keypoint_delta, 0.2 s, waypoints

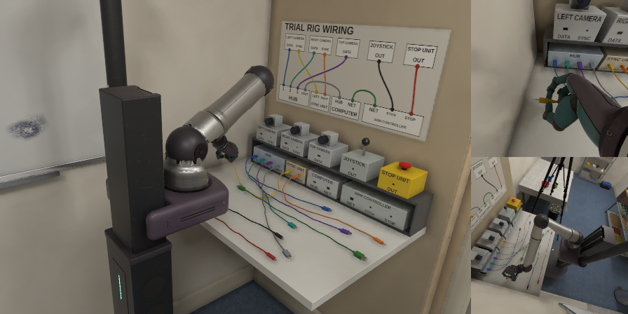R -30 612 1549, -26 84 47, 90 3 43, 0, tips 17 35 107, 23 55 108, 6 45 62, -10 43 55, -22 42 50. Base. Camera 683, 1 36 93, 100 -4 0

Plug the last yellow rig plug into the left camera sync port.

R523471482550495530545497511t502512494i498490494m500500501r500500501l501500501 B500500500
